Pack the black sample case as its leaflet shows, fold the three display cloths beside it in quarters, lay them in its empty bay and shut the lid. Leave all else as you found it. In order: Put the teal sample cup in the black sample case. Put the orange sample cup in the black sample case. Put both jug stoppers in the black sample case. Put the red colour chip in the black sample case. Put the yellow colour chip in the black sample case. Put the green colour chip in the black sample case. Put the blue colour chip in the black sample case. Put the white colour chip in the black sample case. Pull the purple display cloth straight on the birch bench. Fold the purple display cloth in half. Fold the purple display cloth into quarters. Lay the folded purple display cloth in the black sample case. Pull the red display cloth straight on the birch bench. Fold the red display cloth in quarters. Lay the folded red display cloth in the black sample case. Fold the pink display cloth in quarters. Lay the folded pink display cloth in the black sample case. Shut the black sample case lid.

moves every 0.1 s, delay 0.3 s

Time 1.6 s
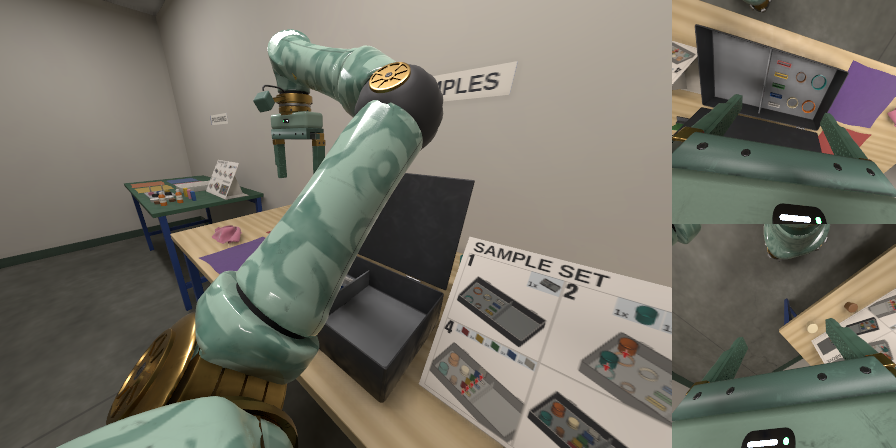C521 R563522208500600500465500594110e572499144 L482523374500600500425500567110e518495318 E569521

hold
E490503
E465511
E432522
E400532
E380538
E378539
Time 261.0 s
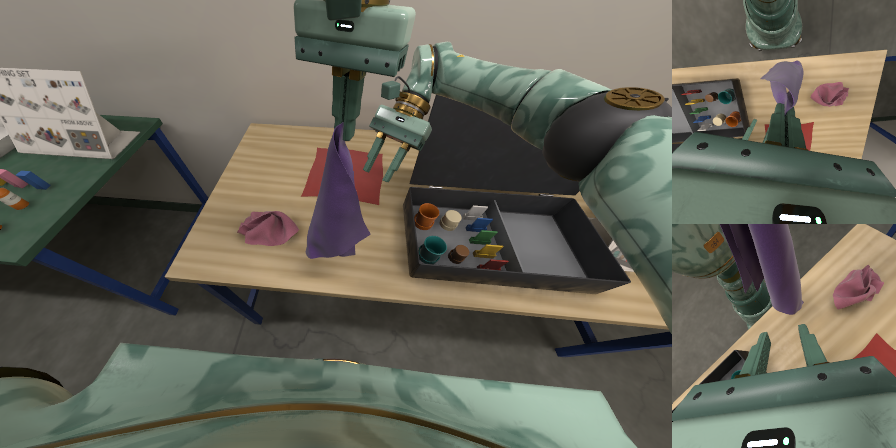C555 R523587342457575449423500564040e573538304 L504547318495599487408500540002e439491300 E505555

hold
hold
hold
hold
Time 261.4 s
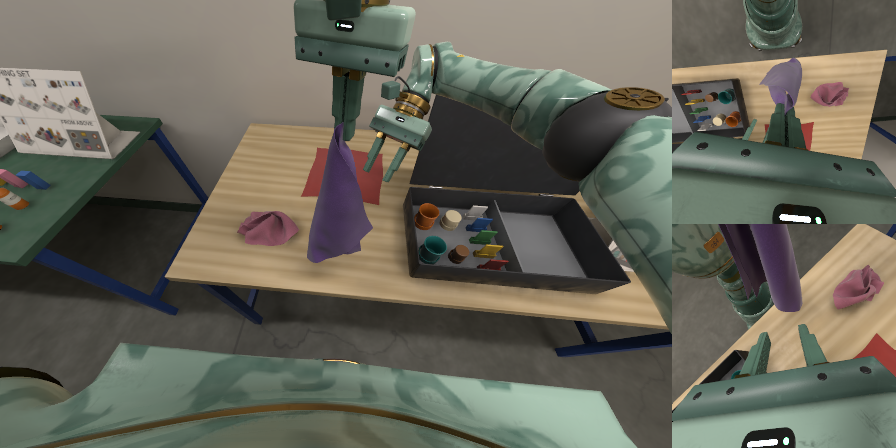C555 R523587342457575449423500564040e573538304 L504547318495599487408500540002e439491300 E505555

hold
hold
hold
hold
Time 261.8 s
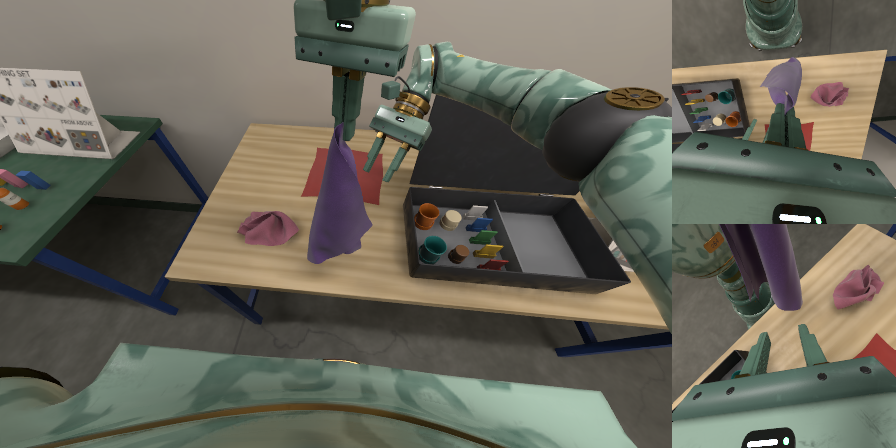C555 R523587342457575449423500564040e573538304 L504547318495599487408500540002e439491300 E505555

hold
hold
hold
hold
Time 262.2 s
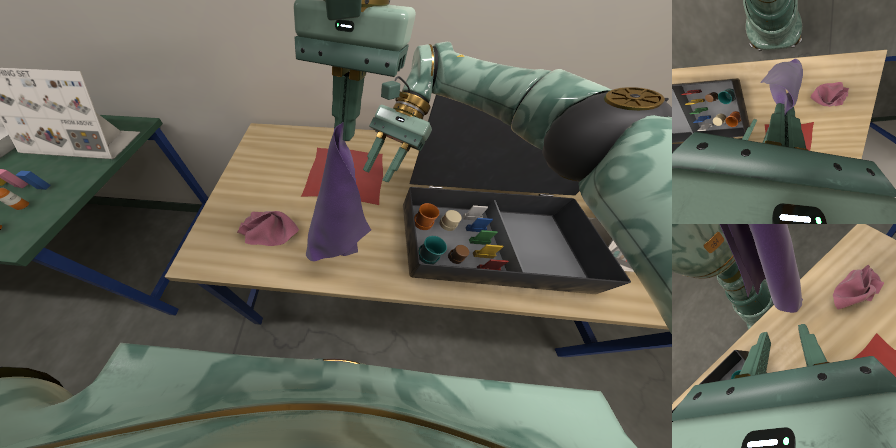C555 R523587342457575449423500564040e573538304 L504547318495599487408500540002e439491300 E505555

hold
hold
hold
hold
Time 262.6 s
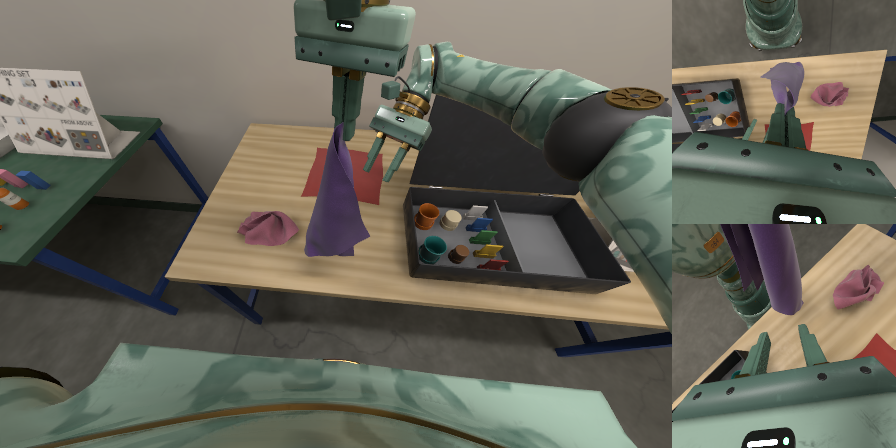C555 R523587342457575449423500564040e573538304 L504547318495599487408500540002e439491300 E505555

hold
hold
hold
hold
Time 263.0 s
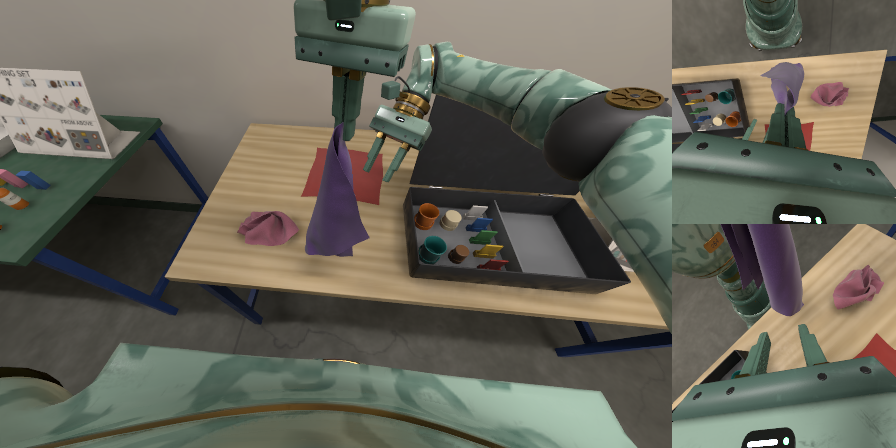C555 R523587342457575449423500564040e573538304 L504547318495599487408500540002e439491300 E505555

hold
hold
hold
hold
